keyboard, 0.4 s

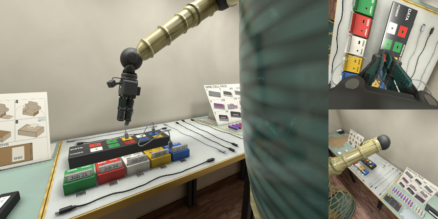R -166 150 617, -17 98 -9, -48 0 88, 8. Base. Camera 1096, 0 20 98, 100 2 0

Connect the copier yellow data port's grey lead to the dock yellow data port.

> d72 f38 s57 i10 l19 x8
